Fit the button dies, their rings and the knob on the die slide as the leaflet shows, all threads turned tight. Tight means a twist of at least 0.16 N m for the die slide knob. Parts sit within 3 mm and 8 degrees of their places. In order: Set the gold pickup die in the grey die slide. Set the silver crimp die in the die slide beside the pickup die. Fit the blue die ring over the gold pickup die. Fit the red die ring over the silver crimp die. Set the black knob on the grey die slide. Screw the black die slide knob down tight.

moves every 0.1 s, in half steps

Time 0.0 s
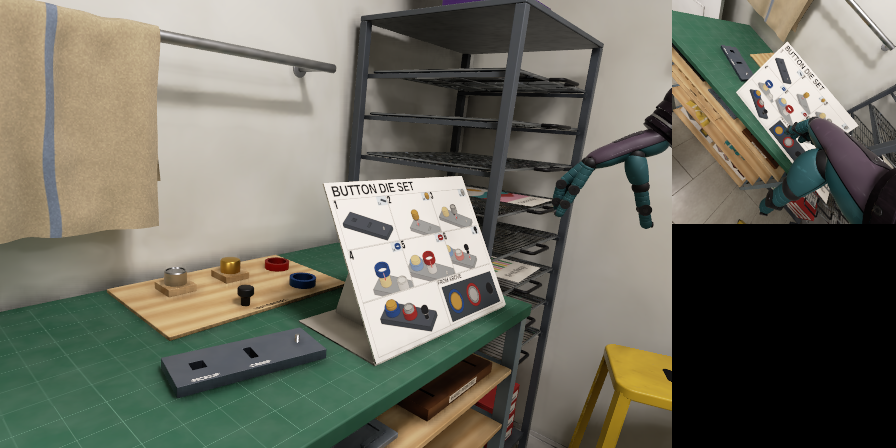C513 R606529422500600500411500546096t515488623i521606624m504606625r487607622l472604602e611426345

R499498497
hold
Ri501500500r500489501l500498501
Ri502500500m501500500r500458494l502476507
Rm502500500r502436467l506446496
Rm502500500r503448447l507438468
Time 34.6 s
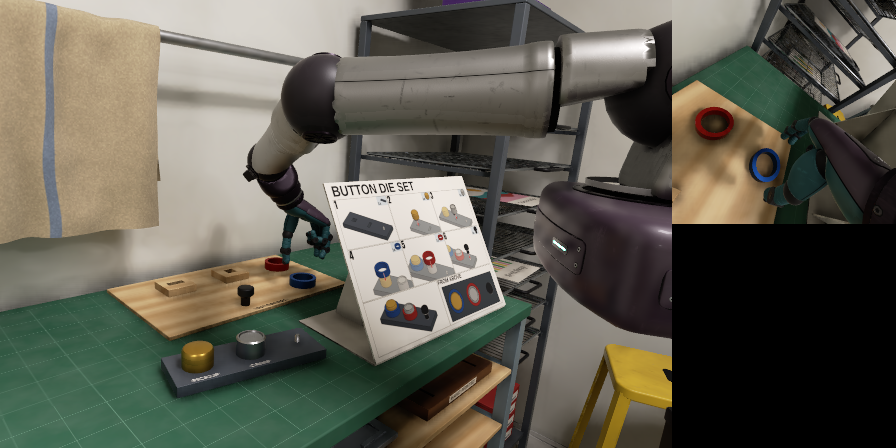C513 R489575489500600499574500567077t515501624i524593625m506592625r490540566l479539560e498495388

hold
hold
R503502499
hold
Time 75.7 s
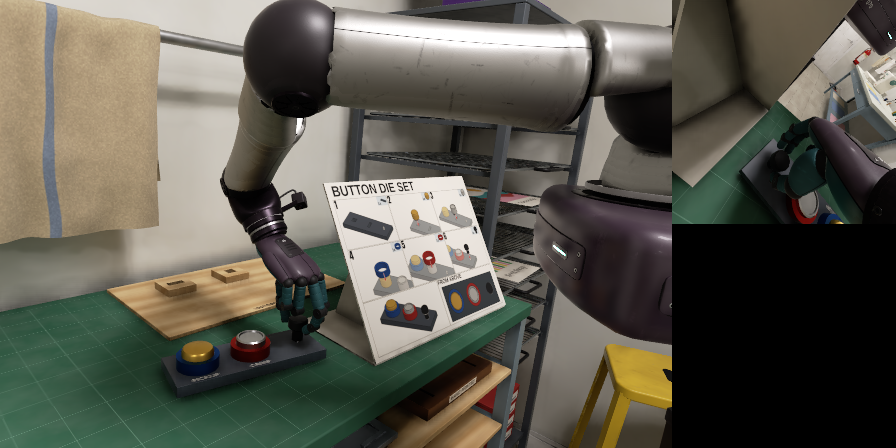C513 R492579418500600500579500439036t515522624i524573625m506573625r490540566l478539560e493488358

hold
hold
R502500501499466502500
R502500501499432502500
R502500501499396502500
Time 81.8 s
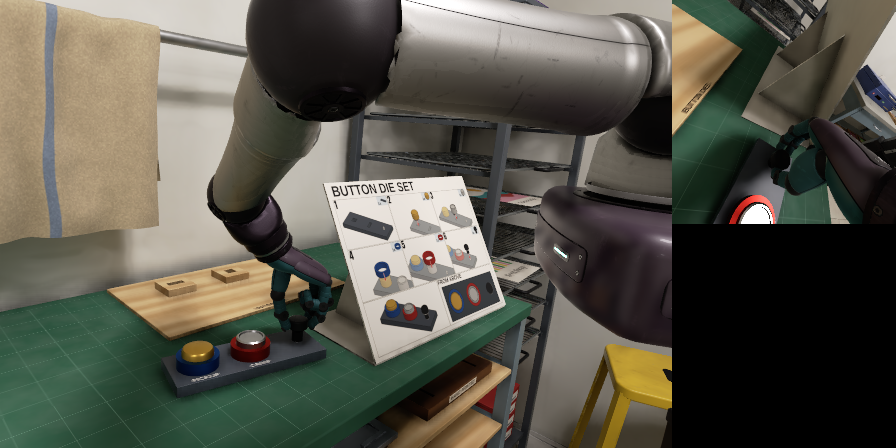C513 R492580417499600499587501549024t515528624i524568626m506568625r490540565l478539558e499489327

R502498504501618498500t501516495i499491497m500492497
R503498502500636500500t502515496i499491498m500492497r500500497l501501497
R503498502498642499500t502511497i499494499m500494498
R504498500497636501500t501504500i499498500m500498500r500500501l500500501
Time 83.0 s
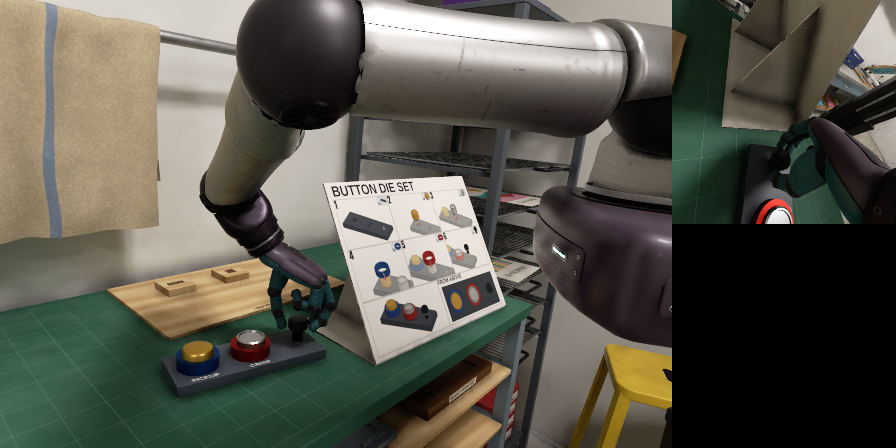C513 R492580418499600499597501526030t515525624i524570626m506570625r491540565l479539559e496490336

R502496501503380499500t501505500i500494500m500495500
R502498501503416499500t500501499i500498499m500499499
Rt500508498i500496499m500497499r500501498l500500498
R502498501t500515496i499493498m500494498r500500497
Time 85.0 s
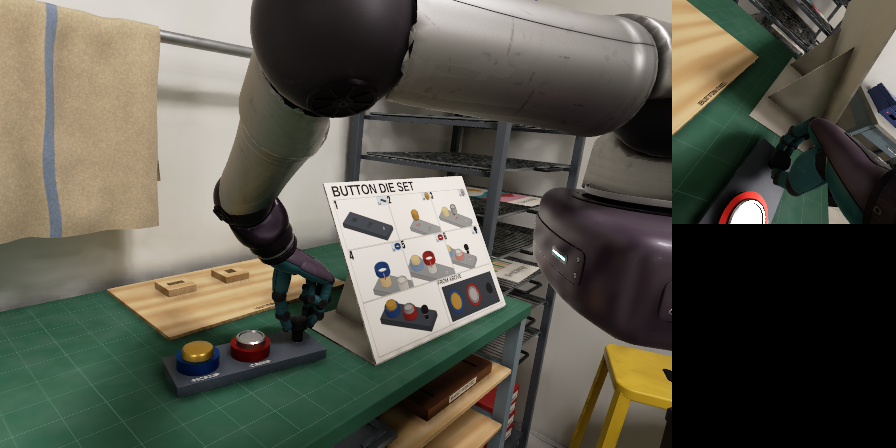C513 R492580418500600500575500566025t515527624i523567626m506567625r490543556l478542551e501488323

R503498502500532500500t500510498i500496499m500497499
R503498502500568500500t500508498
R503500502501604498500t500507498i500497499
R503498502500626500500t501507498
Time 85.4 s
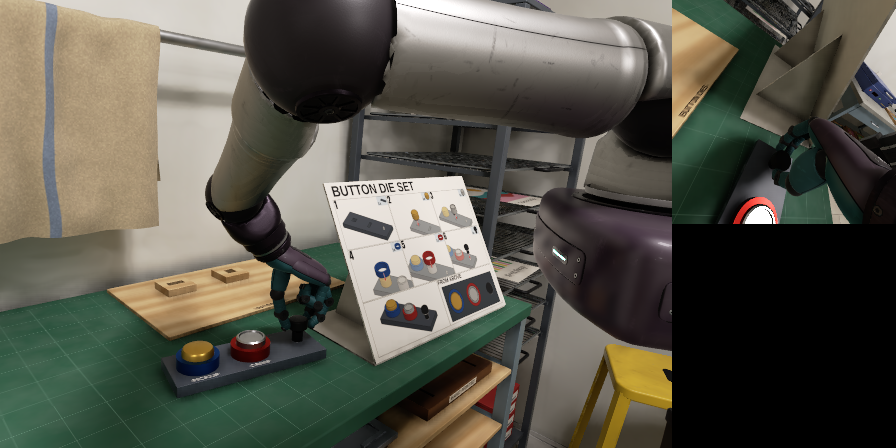C513 R492580418499600500590500544025t513527624i524566625m506568625r490543556l478541551e498489329

R504498500500638500500t502508498
R504498500500642500500t502507499m500497499
R503498499498634499500t501502500i500499500m500499500
R503498499497614501500t500499500i500501500m500501500e489502600
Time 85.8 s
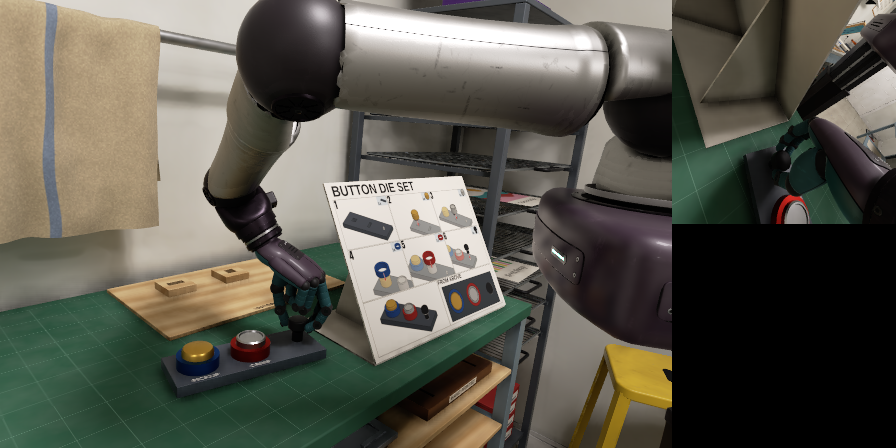C513 R492580418500600502596501472025t513527624i524566625m506568625r490543556l478541551e493489349

R503498499497552501500t500497500i500503500m500503500
R503498499497482501500t500495500i500505500m500505500
R501498498497418501500m500504500e507516429
R501498498500382500500i500503500m500502500r500498502l500499502
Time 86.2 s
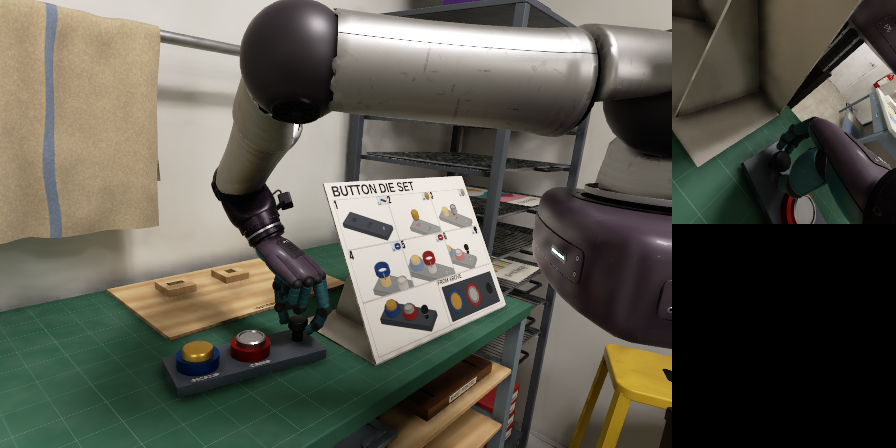C513 R492580418500600500593500464034t513522624i524571625m506572625r490543556l478541551e493490351

R501498498500364500500t501499500r500499504l500499503
R501498498501358498500t502506500i499495500m500495500r500498510l501498509e533502367
R500498500501364498500t502506500
R502498501501384498500i500495500m500495500l501499505e536498399
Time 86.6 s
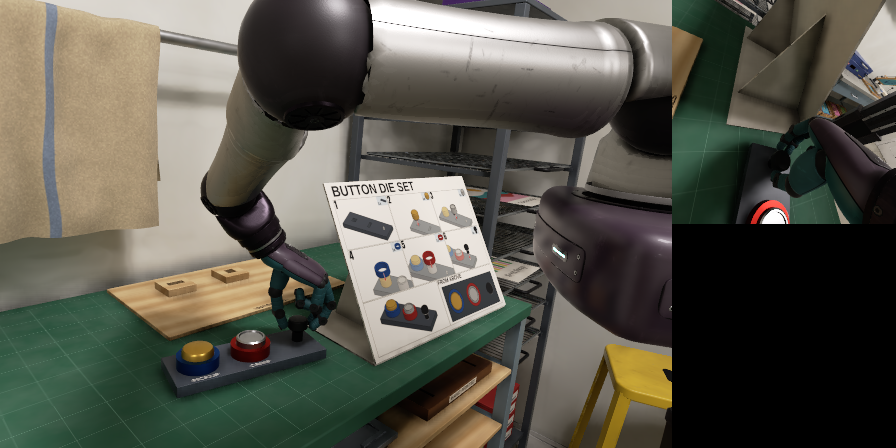C513 R492580418499600500594501535028t514525624i524568626m506569625r490540564l479539558e497490331

R502496501501448498500i500499500m500499500
R502498501501518498500t500510497i499495498m500496498r500500499l500500498
R502500501503582499500t501519494i499491497m500492496r500500497
R503500502500618500500t501519494l501500497
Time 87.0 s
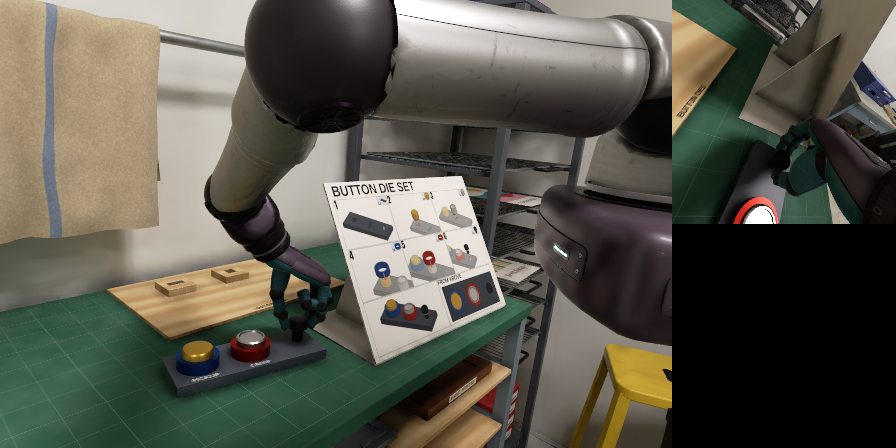C513 R492580418500600500590500543024t514528624i524567625m506567625r490541565l479539558e498491329

R503498502500636500500t502519494i499490497m500491497r500500497
R503498502500642500500t502514496i499493498m500493498
R504498500498636499500t501505499i499498500m500498500r500500501l500500501
R504498500497614501500t500499500i500501500m500501500l499500501
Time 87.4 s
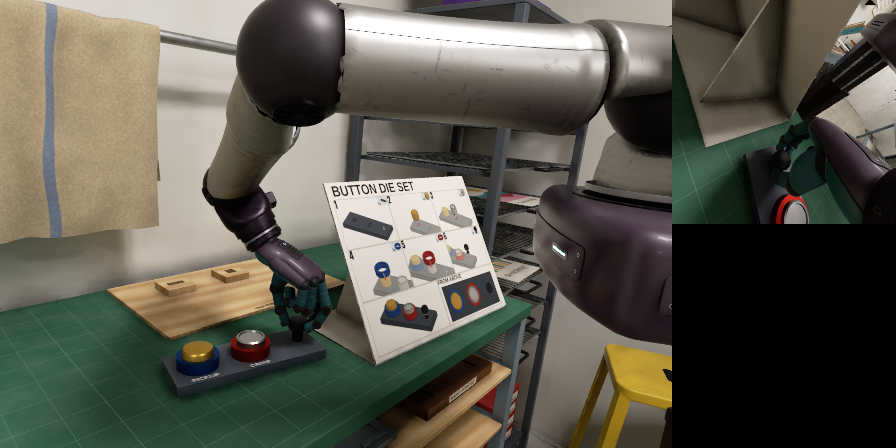C513 R492580418500600501596500472024t514528624i524566625m506567625r491540562l479539556e493490348

R503498499497552501500t500497500i500504500m500503500
R503498499497482501500t501497500i500504500m500504500e502516482
R501498498500418500500t501498500
R501498498500382500500m500501500
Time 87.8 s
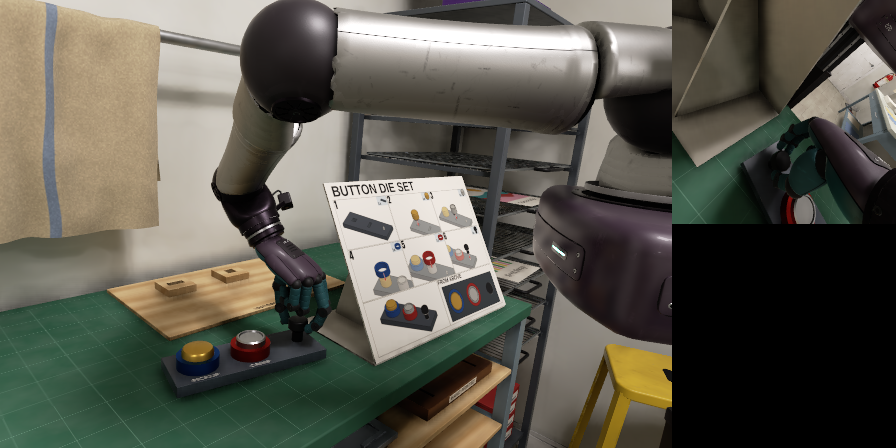C513 R492580418500600500593500464031t514524624i524570625m506571625r491540564l478539557e493490351

R501498498500364500500t500499500i500501500r500500501l500500501e525514371
R502498501500358500500t501504500i500496500m500496500r500500502l501500502
R502498501501364498500
R502496501501384498500m500496501
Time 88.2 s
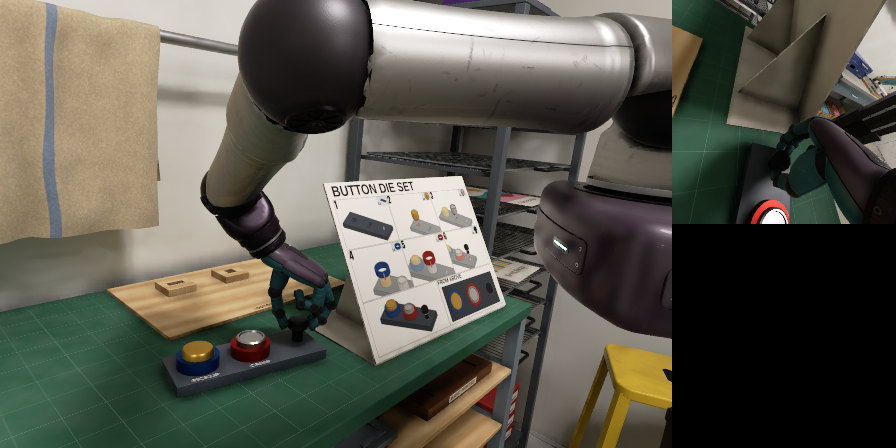C513 R492580418499600499594501535027t515526624i524568625m506569625r491540565l479539559e498491331

R502498501501448498500t500503500i499499500m500499500
R503498502503518499500t501516495i499493498m500494497r499500498l500501498e496508510
R502500504503582499500t502527491i498488497m499489495r500500497l500500497
R503498502500618500500t502525491e468516603
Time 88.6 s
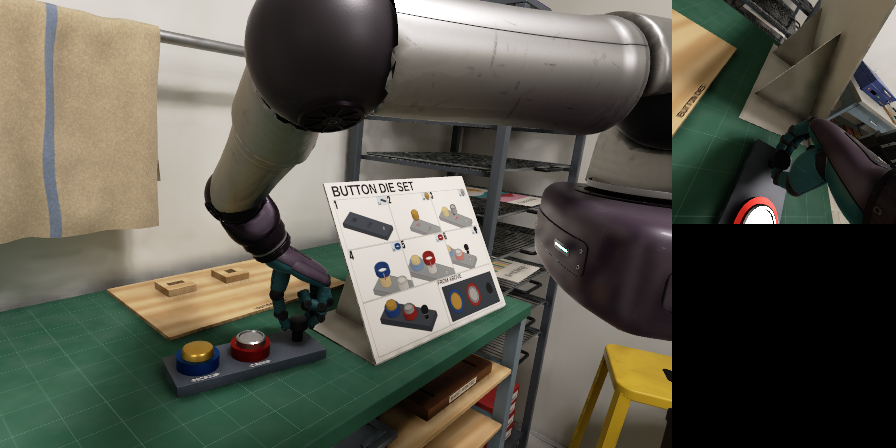C513 R492580418500600500590500543023t515528624i524567625m506567624r490540564l479540558e498491329

R503498502500636500500i498488497m499488496r500500497l501500498
R504498500498642499500t502517495i499491498m500491497
R504498500498636499500t501506499i500497499m500497499r499500500l500501500
R504498500497616501500t500499500i500501500m500501500r500500502l500500501
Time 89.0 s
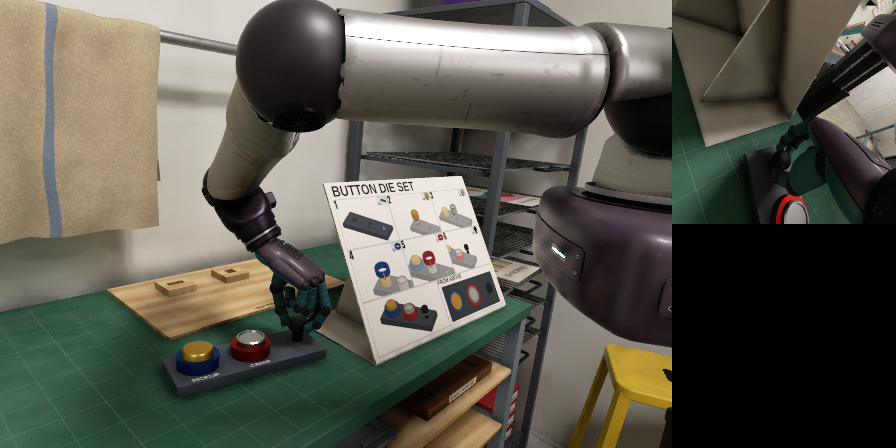C513 R492580418500600501596500472024t514528624i524566625m506567624r490540562l479540556e494491348

R504498500497552501500t500497500i500504500m500504500e496498547
R503498499497482501500t500497500i500504500m500504500
R501498498500418500500
R501498498500382500500m500501500e516514394
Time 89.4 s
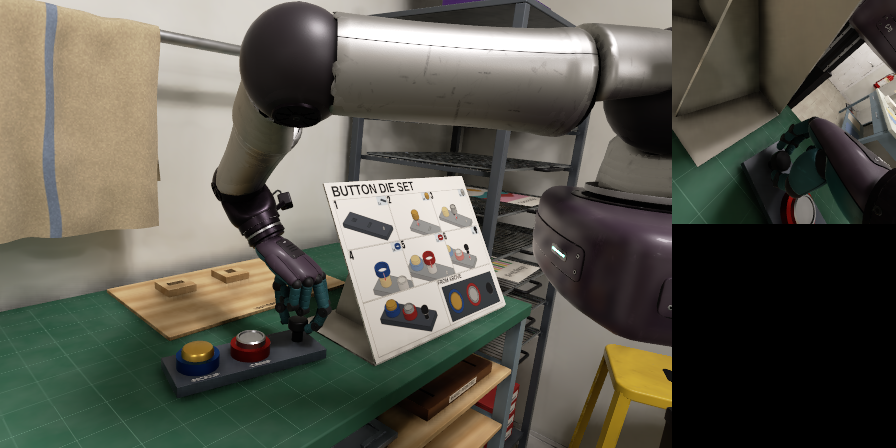C513 R492580418500600500593500464031t514525624i524571625m506571625r490540563l479539557e493490350

R501498498500364500500t500499500
R502498501501358498500t501504500i500496500m501496500r500500503l500500503
R502498501501366498500e537500374
R502498501501386498500i500496500
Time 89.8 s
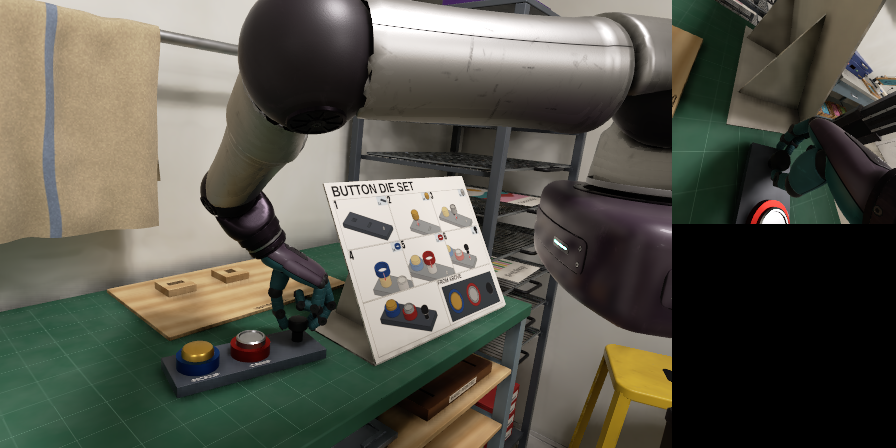C513 R492580418499600500594501535027t515526624i524568625m506569625r490540566l479539559e498491331

R502496501501448498500t501500500i500501500m500501500
R503496502503518499500t500511497i499496499m499496499r500500498l500500499
R503498502503580499500t501522493i498490497m499491497r500500497l500500497
R502500504500618500500t502527491i498487497m499488496l501500497
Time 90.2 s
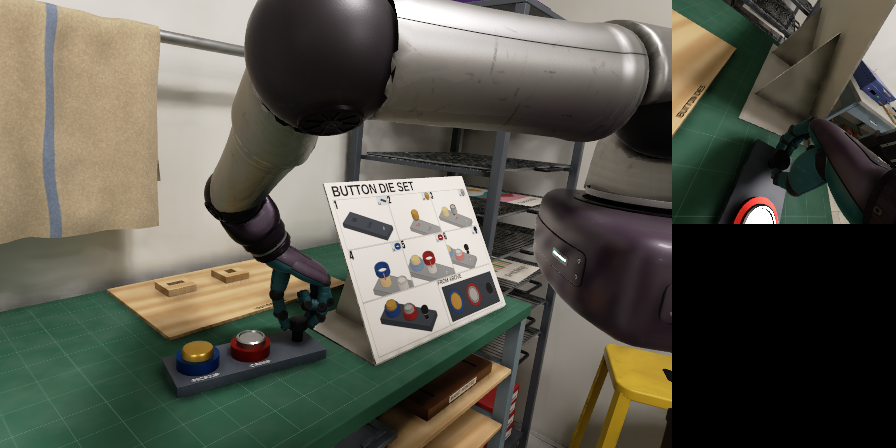C513 R492580418500600500590500543024t515528624i524567625m506567624r490540565l479539559e498491329

R503498502500636500500t503524492i498488497r500500497
R503498502498642499500t502518494i499491497m500492497l501500499
R504498500498636499500t501506498i500497499m500497499r500500501l499500500
R504498500497614501500t500499500i500502500m500501500l499500501
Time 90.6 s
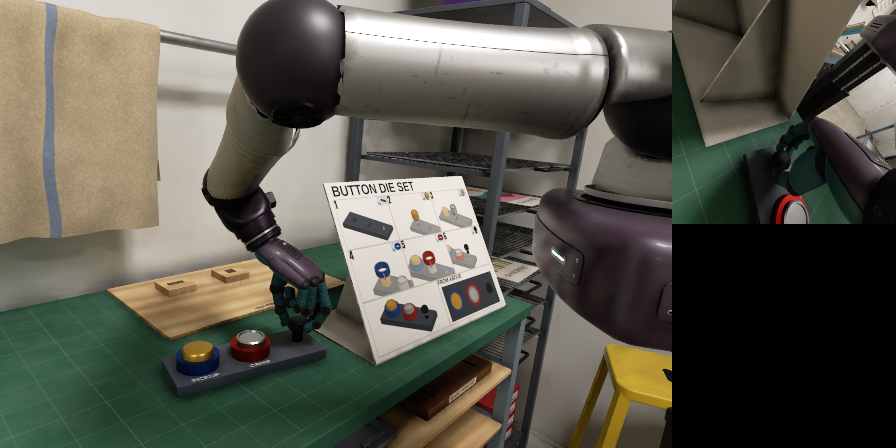C513 R492580418500600501596500472023t514528624i524566625m506567624r490540562l479539556e493490348

R503498499497552501500t500497500i500504500m500504500
R503498499497482501500t501497500i500504500
R503500499500420500500t501498500e508526424
R501500498500382500500
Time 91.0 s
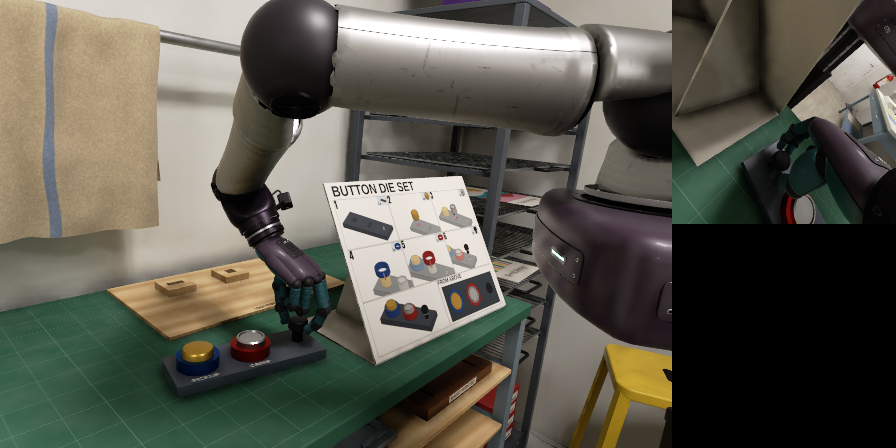C513 R492580418500600500593500464031t514525624i524570625m506571624r490540564l478539557e493489351

R501498498501364498500t500498500l501500501e527526361
R500498500501358498500t500504501i500497501m501497501r500500502l501500502
R502496501501366498500
R502496501501386498500i500496500m500496500e537494398
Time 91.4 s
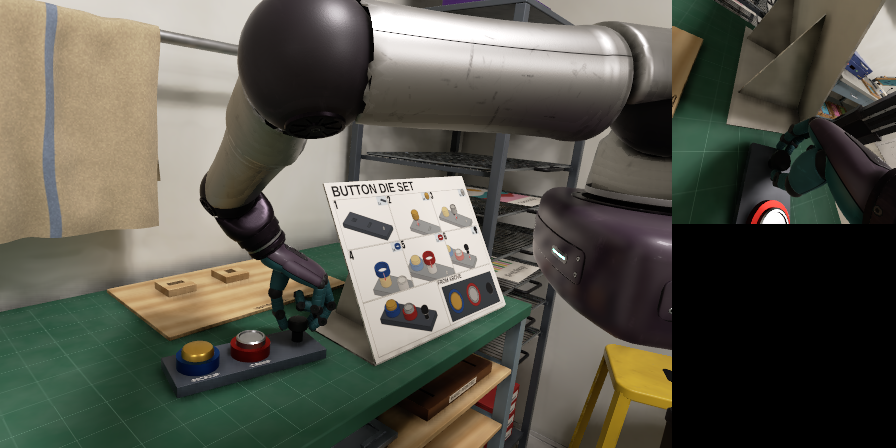C513 R492580418499600500594501535028t515526625i524569626m506569625r490540565l479539559e498491331

R502496501501450498500t500502499i499499499m500500499
R503498502503518499500t501508498i499497499m500497499r500500498l500500499
R502500504502580501500t501513496i499495499m500496499r500500497l500500497
R502500504500618500500t501517495i499492498m500493498e466510609
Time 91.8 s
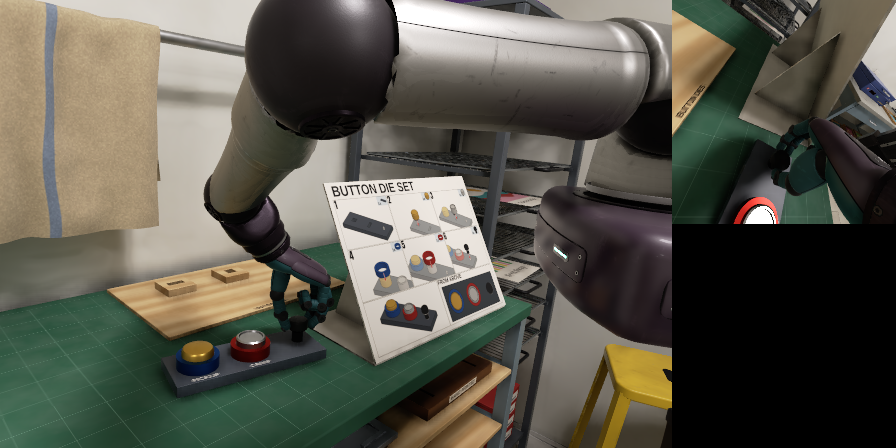C513 R492580418500600500590500543025t514527624i524567625m506568625r490540564l479539558e499492328

R503498502500636500500t503519494i499491498m499492497r500500497
R503498502498642499500t502514496i499494498m500494498l501500499
R504498500498634499500t501504499i500498499m500498499r500500501l501500500
R504498500497620501500t500498500i500502500m500501500l500500501e489490607
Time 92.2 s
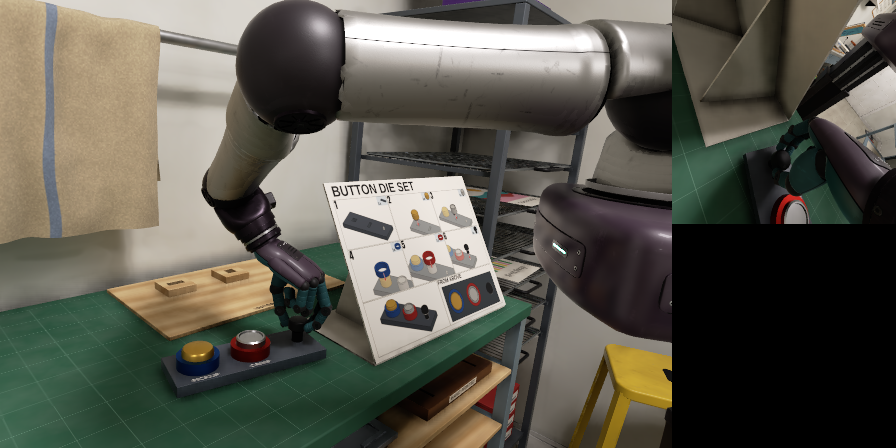C513 R492580418500600501596500473024t514528624i524567625m506567624r491540562l479539556e494491348

R504498500499584502500t500497500i500504500m500504500
Rt501496500i500505500m500505500
R500498500499522502500i500503500m500503500
R500498500
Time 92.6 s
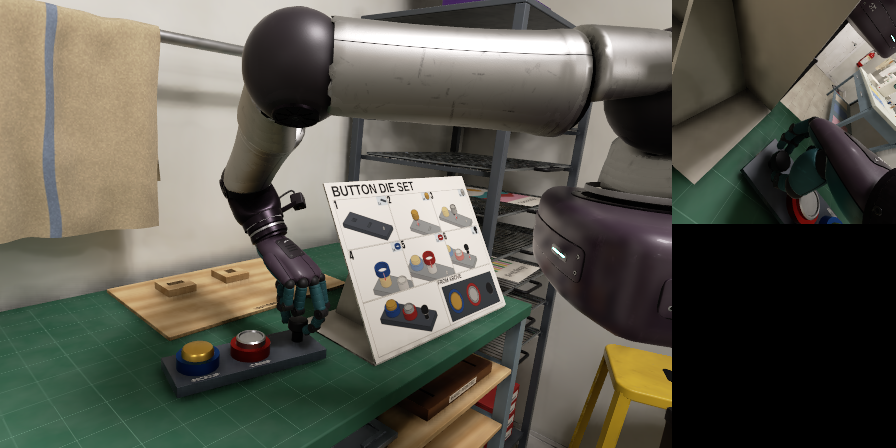C513 R492580418500600501580500440033t514523624i524571625m506572625r491540564l479539557e493490356

Rt501498500r500500501l500500501
Ri500501501m500500501r500500502l500500502
hold
hold
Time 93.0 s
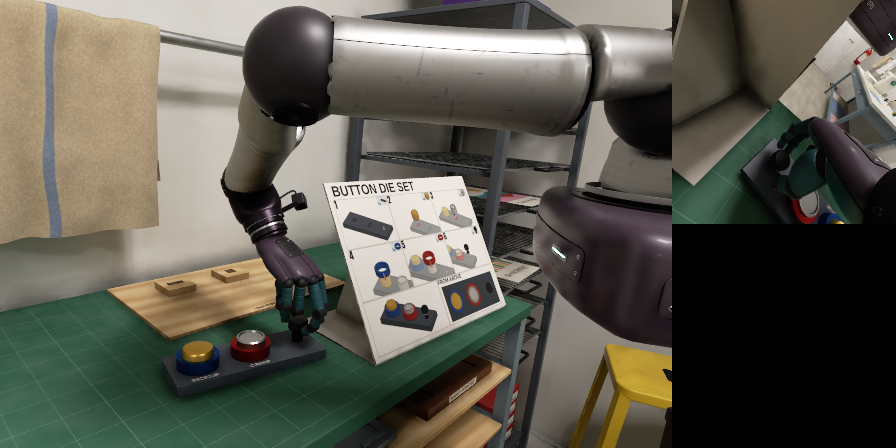C513 R492580418500600500579500439035t515522624i524573626m506572625r491540565l478539559e493490357

R503500499498468499500
R503500499498432499500
R503500499498396499500m500501500e508516413
R501498498500376500500
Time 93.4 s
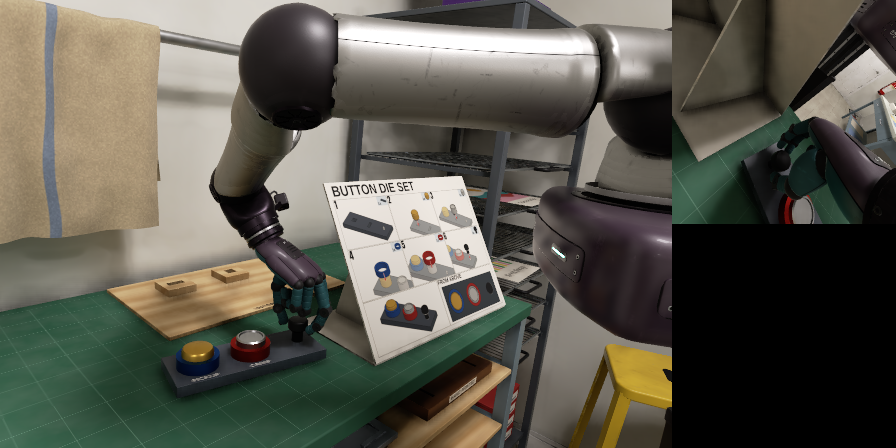C513 R492580418500600499596500470036t515522624i524573626m506572626r491540566l478539559e493491351

R501498498500364500500
R501496498501360498500t500504501i500494500m500495500e534508365
R501496498501366498500
R503496499503386499500i500494500m500494500
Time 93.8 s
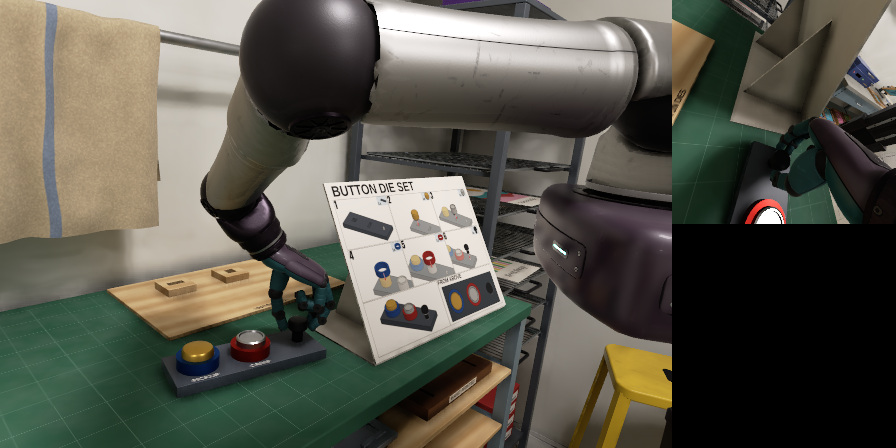C513 R492580417500600499591500541029t515525625i524568626m506569626r491540566l478539559e497492331

R503498499503448499500t500503499i499497499m500498499
R502498501503518499500t501509497i499494498m500496498r499500499l500500499
R501498503500580500500t501511497i499493498m500496498r499500497l501500497e476514568
R501498503500618500500t501513497i499492498m500495498
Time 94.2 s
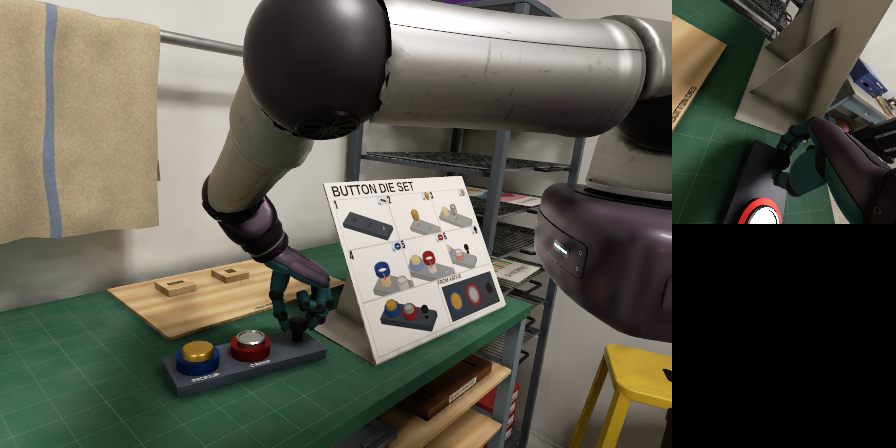C513 R492580417500600500594500535025t514527624i524567625m506567625r490540564l479539557e498492329

R502498504500636500500t503515496i499490498m500493498r500500497
R503498502500640500500t503513497i499492498m500494498l500500499
R503498502498634499500t501504499i499498499m500498499r500500501l500500501
R503498502498614499500t500499500i500502500m500502500
